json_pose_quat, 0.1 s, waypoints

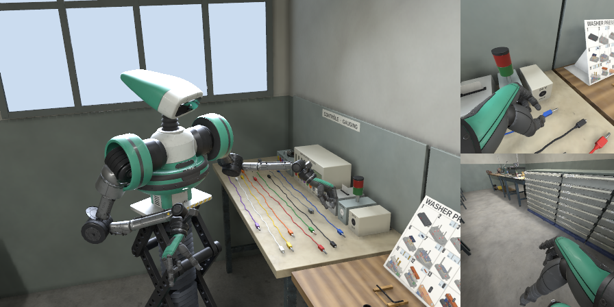R 277 -196 91, 60 0 -80, -1 -100 -1, 72, tips 15 -12 123, 15 106 124, 6 43 74, -10 40 66, -22 39 60. L 400 520 110, 44 -39 -81, -67 -75 0, 4, tips 16 -33 123, 16 -60 124, 6 -44 74, -10 -40 65, -22 -39 59. Base. Camera 1170 -859 850, -67 68 -30, 72 69 -5
{"right": {"position": [0.277, -0.196, 0.091], "rotation": [0.003, -0.950, 0.005, -0.314], "gripper": 0.072, "thumb": [0.015, -0.012, 0.123], "index": [0.015, 0.106, 0.124], "middle": [0.006, 0.043, 0.074], "ring": [-0.010, 0.040, 0.066], "little": [-0.022, 0.039, 0.060]}, "left": {"position": [0.400, 0.520, 0.110], "rotation": [0.109, 0.888, -0.339, 0.291], "gripper": 0.004, "thumb": [0.016, -0.033, 0.123], "index": [0.016, -0.060, 0.124], "middle": [0.006, -0.044, 0.074], "ring": [-0.010, -0.040, 0.065], "little": [-0.022, -0.039, 0.059]}, "base": [0.000, 0.000, 0.000]}

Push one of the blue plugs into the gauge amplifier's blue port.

{"right": {"gripper": 0.071, "index": [0.016, 0.106, 0.124], "little": [-0.021, 0.039, 0.060]}, "left": {"position": [0.407, 0.521, 0.087], "rotation": [0.101, 0.899, -0.310, 0.291], "gripper": 0.014, "thumb": [0.015, -0.026, 0.125], "index": [0.015, -0.067, 0.126], "middle": [0.006, -0.043, 0.073], "ring": [-0.010, -0.040, 0.066], "little": [-0.021, -0.039, 0.059]}}
